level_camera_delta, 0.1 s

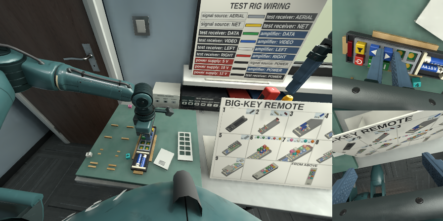R 346 149 228, -1 100 1, 99 1 -12, 110. L -72 427 300, 0 100 1, -13 1 -99, 15. Base. Camera 495, 0 68 73, 100 0 0

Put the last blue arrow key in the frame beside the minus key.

R500500500 L500500500500500500514 B500500500
